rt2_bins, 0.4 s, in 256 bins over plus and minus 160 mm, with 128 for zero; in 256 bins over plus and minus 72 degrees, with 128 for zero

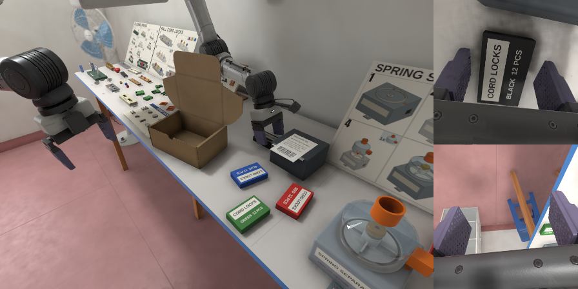R 457 -300 166, 9 15 -98, -26 96 12, 94. L 564 199 32, 32 1 -95, 3 -100 -1, 76. Base. Camera 960 -312 446, -66 48 -58, 61 79 -5

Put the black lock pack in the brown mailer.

0 128 128 128 128 128 128 0 128 128 120 128 128 128 141 128 128 128
